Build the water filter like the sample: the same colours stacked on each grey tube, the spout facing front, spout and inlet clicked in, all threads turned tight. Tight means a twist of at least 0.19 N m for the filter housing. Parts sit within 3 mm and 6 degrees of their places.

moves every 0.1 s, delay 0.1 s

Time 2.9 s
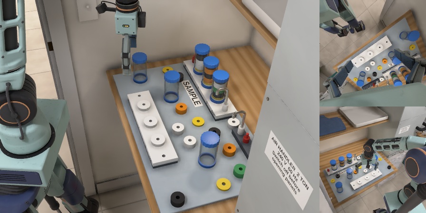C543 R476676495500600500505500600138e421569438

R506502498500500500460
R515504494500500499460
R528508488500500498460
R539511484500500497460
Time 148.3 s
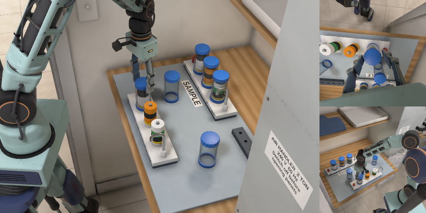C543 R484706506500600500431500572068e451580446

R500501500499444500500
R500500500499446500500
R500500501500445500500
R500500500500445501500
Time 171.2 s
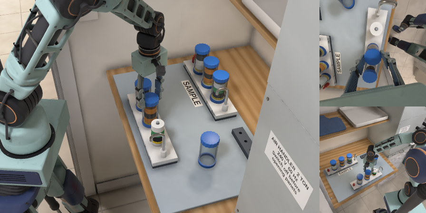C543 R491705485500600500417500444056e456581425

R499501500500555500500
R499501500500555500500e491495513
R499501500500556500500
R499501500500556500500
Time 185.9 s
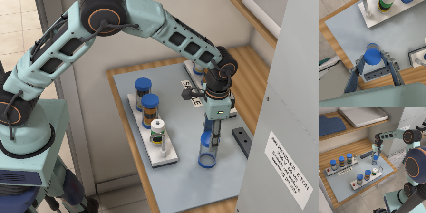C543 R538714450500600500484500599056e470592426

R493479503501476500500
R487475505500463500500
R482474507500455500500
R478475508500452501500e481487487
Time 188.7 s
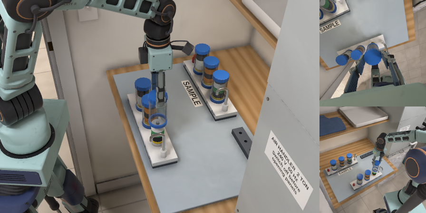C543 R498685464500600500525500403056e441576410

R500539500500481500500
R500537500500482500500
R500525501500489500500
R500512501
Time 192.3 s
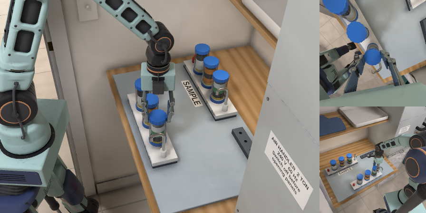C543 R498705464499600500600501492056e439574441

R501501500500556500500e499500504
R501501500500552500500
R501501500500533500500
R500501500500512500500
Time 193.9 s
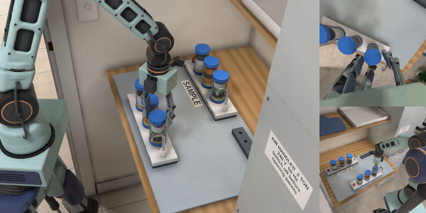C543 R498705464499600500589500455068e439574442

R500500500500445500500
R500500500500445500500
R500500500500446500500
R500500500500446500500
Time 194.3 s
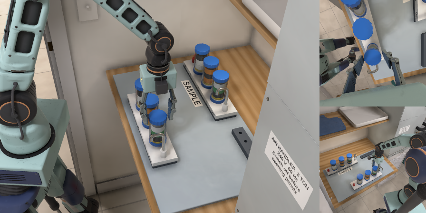C543 R498705464500600499594500535068e440574439

R500500500500446500500
R500500500500445501500
R500500500500445501500
R500500500500446500500e504501489
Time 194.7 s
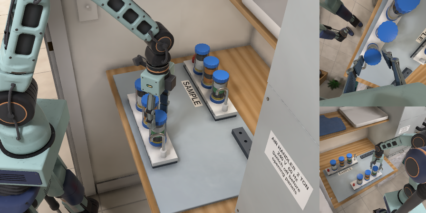C543 R498705464500600500537500593068e441574436

R500500500500445500500
R500500500500445500500
R500501501500446500500
R500501500500446500500
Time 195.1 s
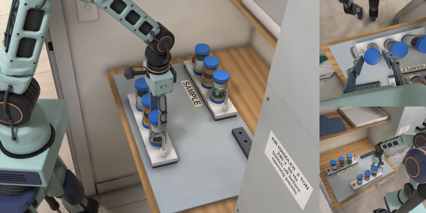C543 R498705464500600500458500591068e443574432

R500500500500445501500
R500499500500445501500
R500500500500445500500
R500500500500446500500
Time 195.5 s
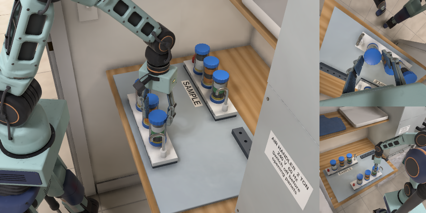C543 R498705465499600500405499530068e445575428

R500500500500446500500
R500500500500445500500
R499501500500445500500e507505483
R500500500500445500500
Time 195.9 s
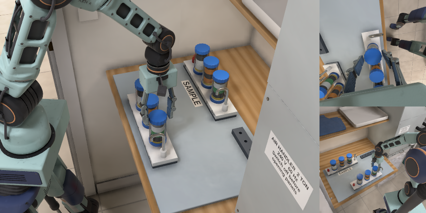C543 R498705465500600500413500451068e447576423

R501500499500445500500
R500500500500445500500
R499500500500445501500
R500500500500446501500
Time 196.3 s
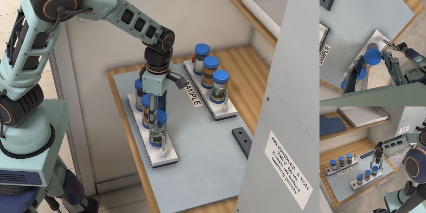C543 R498705465500600500477500403068e450579416

R501500500500450500500
R500500500500468500500
hold
hold
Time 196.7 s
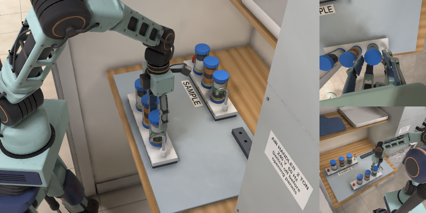C543 R498705465500600500543500410068e454583408

hold
R500500500500500500483
hold
hold
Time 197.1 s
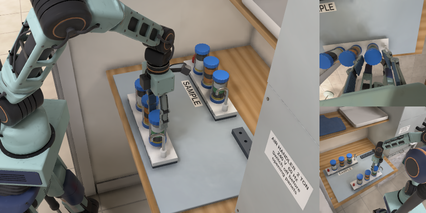C543 R498705465500600500545500411065e454583408

hold
hold
hold
R500501501501513500500
R500501501501535500500
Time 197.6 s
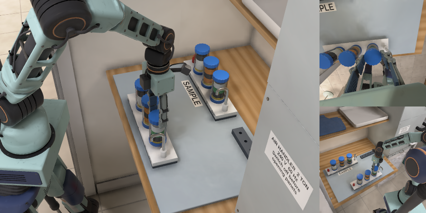C543 R498705464500600499545500411056e454583408

R500501501501550500500
R500501501501555500500
R500501501500556500500
R500501501500556499500
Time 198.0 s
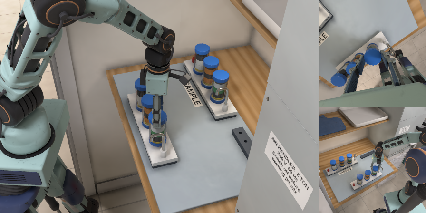C543 R498705464500600500482500402056e451579415

R500501501500556499500
R500501501500556500500
R500501501501556500500
R500501501500555499500
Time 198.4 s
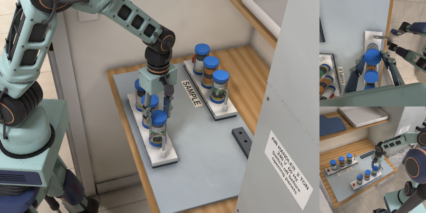C543 R498705464499600500414499449056e447577423

R500501501500555499500
R500501501500556499500
R500501501500555499500
R500501501500556499500
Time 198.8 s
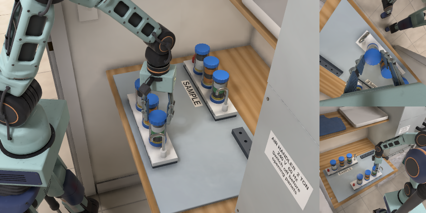C543 R498705464499600500404499529056e445575428

R500501501500556499500
R500501501500555499500
R500501501500555499500
R500501501499555500500
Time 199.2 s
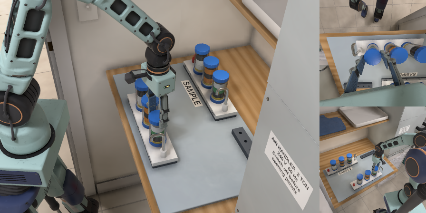C543 R498705464500600500458499591056e443574433

R500501501499555500500
R500501501500556500500
R500501501500556500500
R500501500500556500500
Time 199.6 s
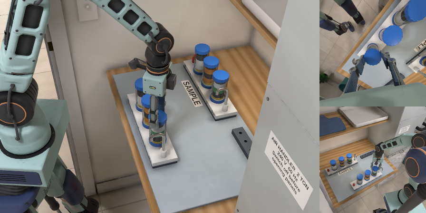C543 R498705464500600500538500592056e441574436

R500501500500556500500
R500501500500556500500
R500501500500556500500
R500501500500556500500
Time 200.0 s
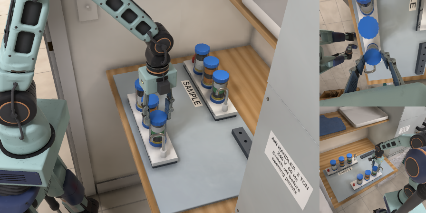C543 R498706464500600500594500533056e440574440

R500501500500555500500
R500501500500555500500
R500501500500556500500e500501504
R500501500500556500500
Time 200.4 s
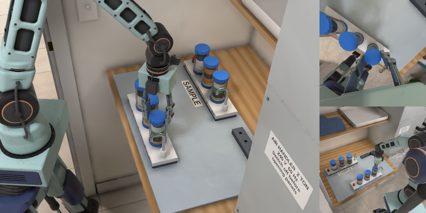C543 R498706464500600500588500452056e439574443

R500501500500543500500
R500501500500521500500
hold
hold
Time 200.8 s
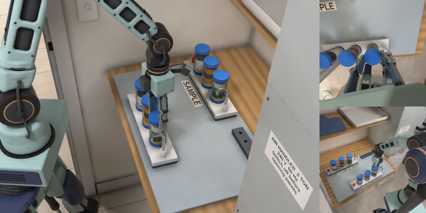C543 R498706464500600500545500411056e438574444

R500501500500500500512
hold
hold
hold
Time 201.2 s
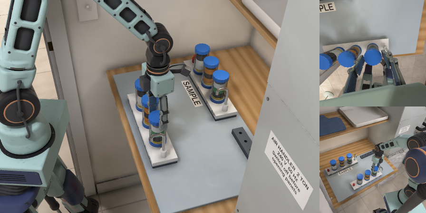C543 R498706464500600499544500410068e438574445

R500499500500496500500
R500499500500476500500
R500500500500456500500
R500500500500447500500
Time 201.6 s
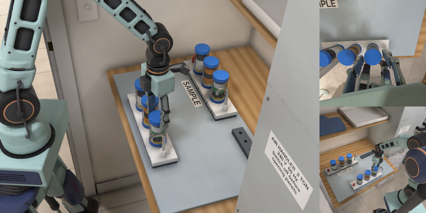C543 R498706464500600500557500418068e438574444

R500500500500444500500
R500500500500444500500
R500500500500445501500
R500500500500445501500
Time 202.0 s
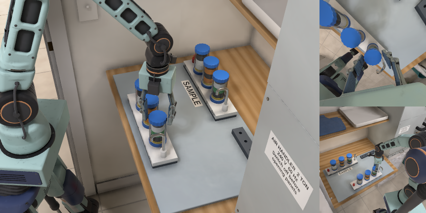C543 R498706464500600500599500486068e439574441

R500500500500444500500
R500500500500445500500
R500500500500445500500
R501500500500444500500
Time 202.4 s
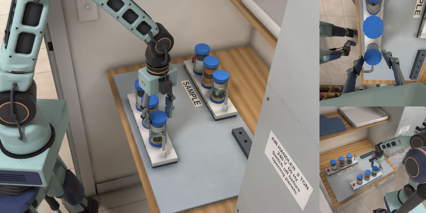C543 R497706464500600500577501563068e441574438

R500500500500444500500
R500500500500444500500
R500500500500445500500
R500500500500445500500e505502489
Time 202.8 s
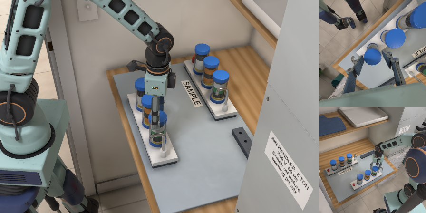C543 R498706464500600500505500600068e442574435

R499500500500445501500
R500500500500444501500
R500500500500444500500
R500500500500444500500
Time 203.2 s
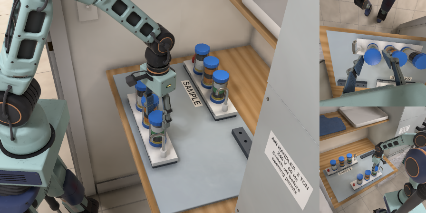C543 R498706464499600500429500571068e444575431

R500500500500444500500
R500501500500445500500
R500501500500444500500
R500500500500445500500
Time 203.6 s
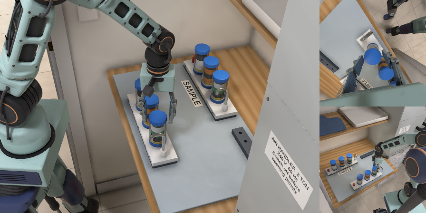C543 R498706464500600500400500495068e446576426

R500500500500445500500e508505483
R500500500500444500500
R500500500500445500500
R500500500500445500500
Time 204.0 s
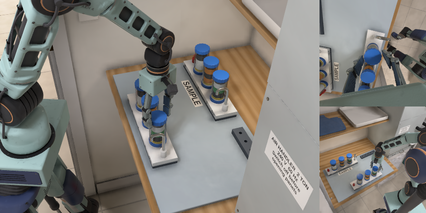C543 R498706464500600500437500422068e449578419

R500500500500445500500
R500500500500445500500
R500500500500449500500
R500500500500468500500
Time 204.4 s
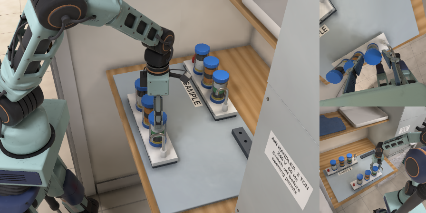C543 R498705465500600500515500401068e453581412

R500500500500488500500
hold
hold
R500500500500501500483
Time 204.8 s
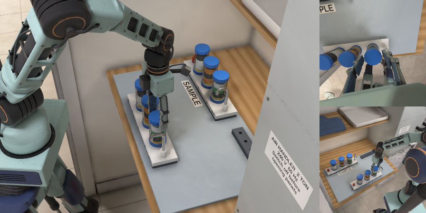C543 R498705465500600500543500410068e454583408

hold
hold
hold
hold
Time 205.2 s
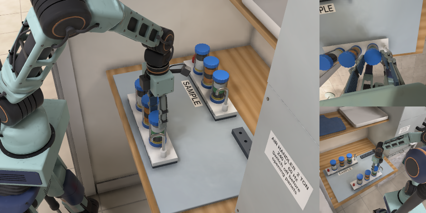C543 R498705464501600500542500409056e454583408

hold
R500501501500504500500
R499501501500523501500
R499501501501543500500
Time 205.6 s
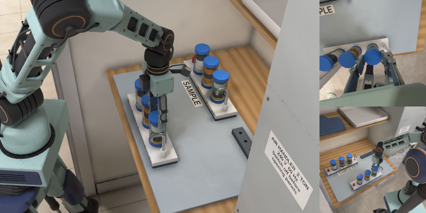C543 R498705464500600500536500407056e454583409

R499501501501553500500
R499501501500556500500
R499501501501556500500
R499501501501555500500
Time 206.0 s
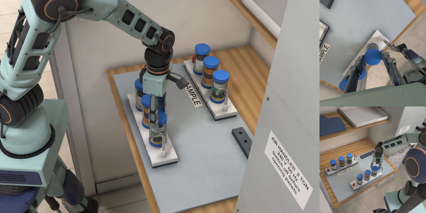C543 R498706464500600500460500408056e450579417

R500501501500556500500
R500501501500557500500
R499501501500556500500
R500501501500555500500
